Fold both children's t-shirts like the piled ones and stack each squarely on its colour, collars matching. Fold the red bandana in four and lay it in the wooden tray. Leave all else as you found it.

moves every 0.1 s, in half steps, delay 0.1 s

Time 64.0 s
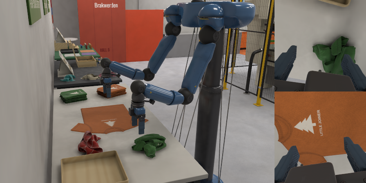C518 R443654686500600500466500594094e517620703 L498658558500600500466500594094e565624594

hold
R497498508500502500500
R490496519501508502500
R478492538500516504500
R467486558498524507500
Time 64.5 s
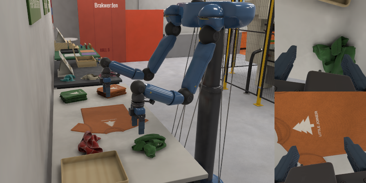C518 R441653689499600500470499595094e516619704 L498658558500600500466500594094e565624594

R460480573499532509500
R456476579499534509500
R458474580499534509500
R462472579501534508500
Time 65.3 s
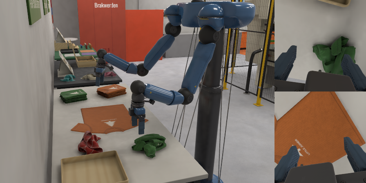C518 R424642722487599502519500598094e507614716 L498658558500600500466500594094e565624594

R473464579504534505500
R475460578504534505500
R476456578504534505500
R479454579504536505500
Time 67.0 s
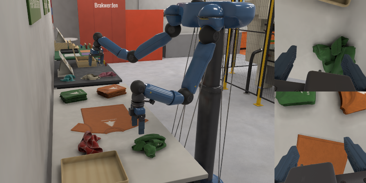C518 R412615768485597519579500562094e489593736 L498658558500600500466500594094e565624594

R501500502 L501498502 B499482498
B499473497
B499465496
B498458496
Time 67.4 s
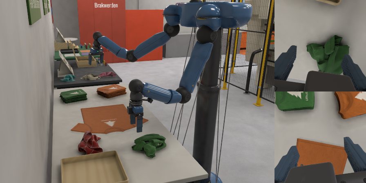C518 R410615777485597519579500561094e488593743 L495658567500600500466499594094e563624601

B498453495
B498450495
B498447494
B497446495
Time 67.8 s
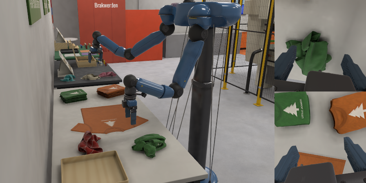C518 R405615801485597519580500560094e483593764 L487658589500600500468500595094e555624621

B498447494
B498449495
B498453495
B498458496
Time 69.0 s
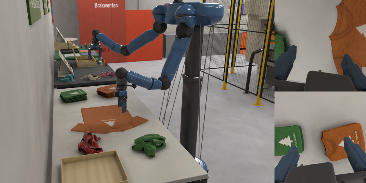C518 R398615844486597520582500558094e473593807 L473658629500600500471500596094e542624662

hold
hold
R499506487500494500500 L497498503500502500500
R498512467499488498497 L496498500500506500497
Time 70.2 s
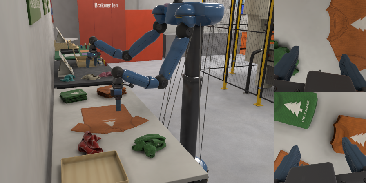C518 R395630810486599509548499588087e476601793 L466656631500600500496500600085e537621662

R496530424496464495500 L484496504500520500500
R499526430496464495500 L482496505500520500496
R500522438496464495500 L482494505501520502500
R503518445496464495496 L482494505501520502497
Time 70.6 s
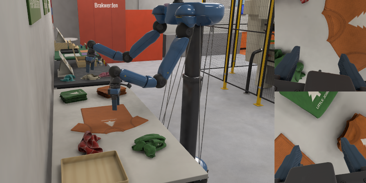C518 R394636794488599504522499597082e477603786 L463655632500600500511500599081e534620661

R505514451499466496500 L482494505500520500500
R506512455501466497500 L482494505500520500500
R505510457502464499500 L482494505500520500500
R506510459502464499496 L482496505500520500496
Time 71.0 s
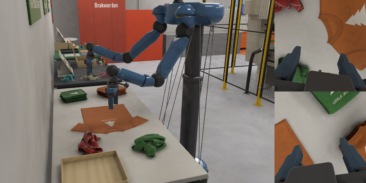C518 R395640783490600501496499600078e477603782 L459654633500600500527500596078e531618661

R506508459501464497500 L482496505500520500500
R506510459501464497500 L485494506500520500500
R505510462502464499500 L485494506500518500500
R507508463502464499496 L482496505500518500496
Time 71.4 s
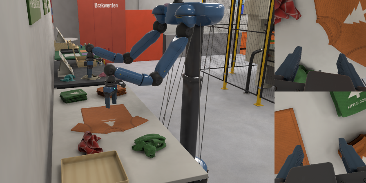C518 R396642774491600499468498595074e478604778 L455653634500600500541500591074e528616661

R507508463501464497500 L482496503500520500500
R505508464501464497497 L482494505500520500500
R505508464500464500500 L482494505500520500500
R506508466500464500500 L482494505501520502496
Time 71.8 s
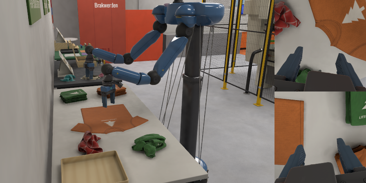C518 R397644766493600498443497582067e478604775 L451652635501600500554500584070e524614660

R507506467502464499500 L484496504501520502500
R505504468502466499496 L484494504500520500497
R506506470502466499500 L482494505500520500500
R506506470501464497500 L482494505500520500500
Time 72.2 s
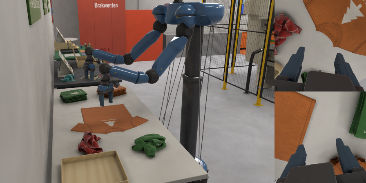C518 R398645759494600498423497564063e479604772 L447651636500600500566500575063e521612660

R505506474501464497500 L482496505500520500500
R505504474502464499496 L482494505498520501496
R506504476502464499500 L483494506498520501500
R505504479502464499500 L483494506500520500500
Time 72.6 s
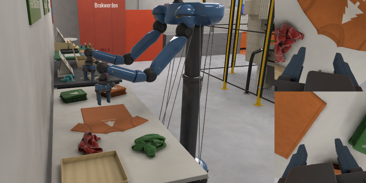C518 R399647753496600498409497540059e479604769 L443650637500600500577500564059e518609660

R504504481502464499500 L484494504500520500500
R504502481502464499496 L484496504500520500496
R504502483501466497500 L482496505500520500500
R503502486501466497500 L482494503501520502500
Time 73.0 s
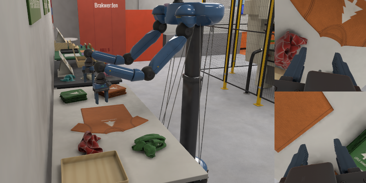C518 R400648749498600498401498514055e479603767 L439650638501600500586500551055e515607660

R503502490502464499500 L482496505500520500500
R503500492502464499496 L482496505500518500496
R503500492502466499500 L484494504500518500500
R502500495502468499500 L487494505500518500500
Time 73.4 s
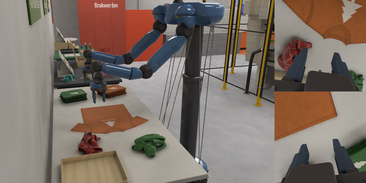C518 R401648746499600499401499487051e478602766 L435649639500600500593500538051e512603660

R501500497502476499500 L489494504500514500500
R500500500502486499500 L493498503500508500500
R501500502500494500500
R501498502500498500500 L500498500501502502500
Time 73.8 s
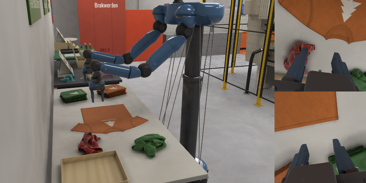C518 R401648746500600500404500471051e478602765 L433648639501600500596500529051e509601660

hold
L502500499500500500500
hold
hold
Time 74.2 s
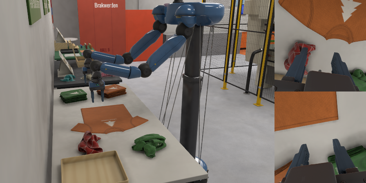C518 R401648746500600500404500471051e478602765 L433648639500600500596500529051e510601660

R500506500e500506500 L500504500e500506500
R502516499e500516500 L500516500e500516500
R502528499e500530500 L500528500e500528500
R500538500e500538500 L500538500e500538500
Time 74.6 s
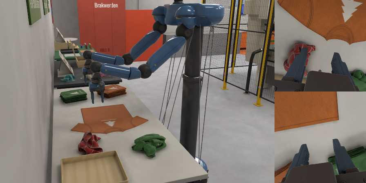C518 R401651746500600500404500471051e478603765 L433651639500600500596500529051e510603660

R500548500e500542500 L500546500e500542500
R500548500e500542500 L500548500e500542500
R500546500e500542500 L500546500e500542500
R500542500e500542500 L500542500e500542500
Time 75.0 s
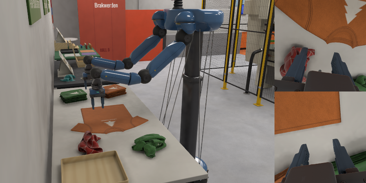C518 R401661746500600500404500471051e478612765 L433661639500600500596500529051e510612660

R500540500e500542500 L500540500e500542500
R500540500e500542500 L500540500e500542500
R500540500e500542500 L502542499e500542500
R500540500e500542500 L503542501e501542502
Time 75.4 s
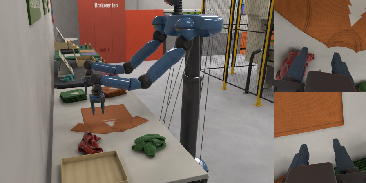C518 R401671746500600500404500471051e478621765 L433670639500600500596500529051e509621660

R501540502e500542500 L501540502e500542500
R503540501e500542500 L500540500e500542500
R502542499e500542500 L500540500e500540500
R500540500e500540500 L500538500e500540500
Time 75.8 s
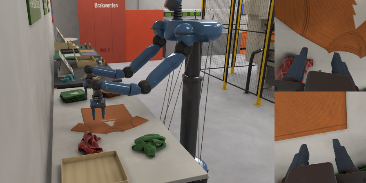C518 R401680746500600500404500471051e478631765 L433680639500600500596500529051e510630660

R500538500e500540500 L500538500e500540500
R500538500e500540500 L500540500e500540500
R500538500e500540500 L502538499e500542500
R500534500e498540501 L502534499e500542500
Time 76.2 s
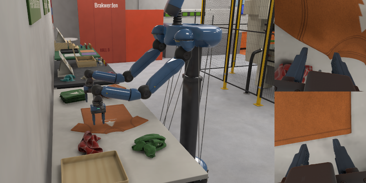C518 R401689746500600500404500471051e478639765 L433689639500600500596500529051e510639660

R500524500e498536501 L500524500e498536501
R502512499e500522500 L500512500e498520501
hold
hold
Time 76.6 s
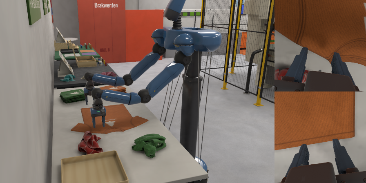C518 R401693746500600500404500471051e478647765 L433693639500600500596500529051e509646660

hold
hold
hold
R500512500 L500512500
R501522497 L503524501
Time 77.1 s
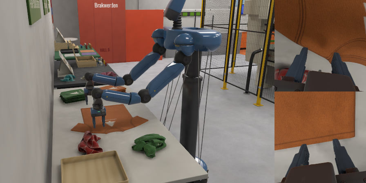C518 R401693746500600500404500471051e478647765 L433693639500600500596500529051e509646660

R502526495 L503528501
R502526495 L500526500
R501526497 L500526500
R501522497497500499500 L502524499500498500500
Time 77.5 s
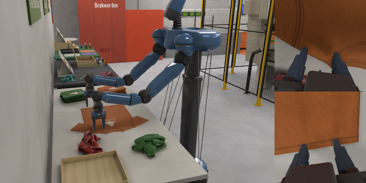C518 R401698745500600500404500471051e478647764 L433698639500600500596500529051e510647660

R501514497 L502514499
hold
R500500500501500502497 L500500500500500500497
L500500500500500500509
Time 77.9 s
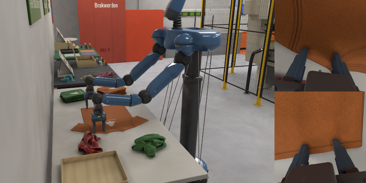C518 R401702745501600499404500471051e478647765 L433702639500600500595500530051e510647660

hold
R500498500500500500509
hold
hold
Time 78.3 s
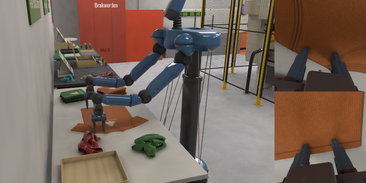C518 R401702745500600500404500471048e479648765 L433702639500600500595500530050e510647660

hold
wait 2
R503502501
R503504501 L502504499
R500506500 L502506499
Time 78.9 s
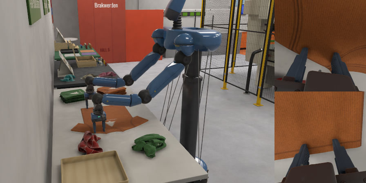C518 R401702745500600500404500471050e479648765 L433702639500600500595500530050e510647660

R500508500 L500508500
R500508500 L500508500
R500508500
hold
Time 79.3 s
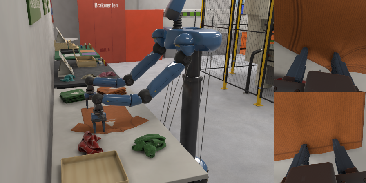C518 R401702745500600500404499471050e479648765 L433702639500600500595500530050e510647660

L500510500
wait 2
L500508500
hold
R500508500499500498492 L500508500500500500493
hold
L500510500500500500493
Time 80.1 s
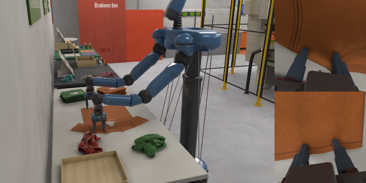C518 R401702745500600499404500471050e478647765 L433702639500600500595500530050e510647660

hold
hold
R500510500 L500508500
R500510500500500500495 L500508500500500500493
L500510500
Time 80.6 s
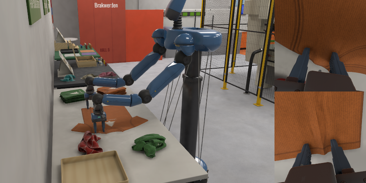C518 R401702745500600499404500471042e478647765 L433702639500600500595500530043e510647660

hold
R500508500 L500510500500500500504
L500508500
R500510500
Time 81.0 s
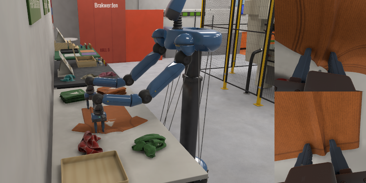C518 R401702745500600499404500471038e479647765 L434702639500600500595500530037e510647660

R500510500500500500493 L500510500499500498494
hold
R500508500
R500510500499500498504
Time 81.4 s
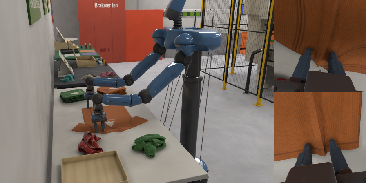C518 R401702745500600499404499471038e479648765 L434702639500600500595500530037e510647660

hold
hold
R500508500500500500494 L500510500500500500494
hold
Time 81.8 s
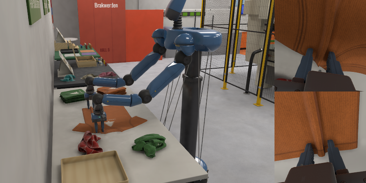C518 R401702745500600499404500471031e478647765 L434702639500600500595500530031e510647660

R500510500
hold
hold
hold
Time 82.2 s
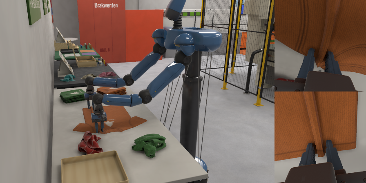C518 R401702745500600499404500471025e479647765 L434702639500600500595500530025e510647660

R500508500502500499493 L498508501500500500493
hold
R500510500499500498500 L500510500
L500510500500500500504
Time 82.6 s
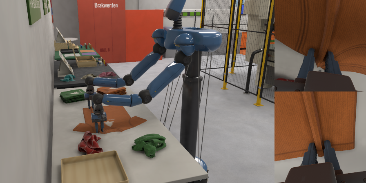C518 R401702745500600500404500471019e479647764 L434702639500600500595500530025e510647660

hold
R500508500
R500508500500500500494 L497508499500500500494
hold
